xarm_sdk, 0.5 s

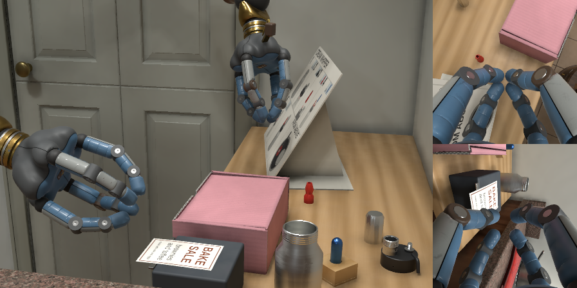R 616 -263 151, 94 -1 -35, 24 -71 66, 29, tips 0 -25 179, 25 0 179, 0 24 179, -24 0 179. L 758 191 181, 22 -52 -82, -42 -81 40, 10, tips 0 15 179, 15 0 179, 0 -15 179, -15 0 179. Base. Camera 934 -1014 494, -22 93 -30, 97 23 0
right.set_servo_cartesian([616.0, -263.5, 150.8, 118.3, -41.6, 69.7])
right.set_gripper_position(128)
right.move_thumb(0.0, -24.6, 178.7)
right.move_index(24.6, 0.0, 178.9)
right.move_middle(-0.1, 24.4, 178.7)
right.move_ring(-24.3, 0.1, 178.8)
left.set_servo_cartesian([757.6, 191.1, 181.1, 153.9, -23.5, -16.1])
left.set_gripper_position(45)
left.move_thumb(0.0, 14.8, 178.7)
left.move_index(15.3, 0.0, 179.2)
left.move_middle(0.3, -15.2, 179.2)
left.move_ring(-15.1, 0.2, 179.0)
base.move(0.0, 0.0, 0.0)

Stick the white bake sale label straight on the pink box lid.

right.set_servo_cartesian([618.4, -263.4, 128.8, 118.3, -41.5, 69.5])
right.set_gripper_position(130)
right.move_thumb(0.0, -25.0, 179.0)
right.move_index(25.2, 0.0, 179.2)
right.move_middle(-0.1, 24.8, 178.9)
right.move_ring(-24.7, 0.1, 179.0)
left.set_servo_cartesian([757.5, 191.2, 181.1, 153.8, -23.5, -16.1])
left.set_gripper_position(44)
left.move_thumb(0.0, 14.7, 178.7)
left.move_index(15.2, 0.1, 179.2)
left.move_middle(0.3, -15.1, 179.2)
left.move_ring(-15.3, 0.2, 179.0)
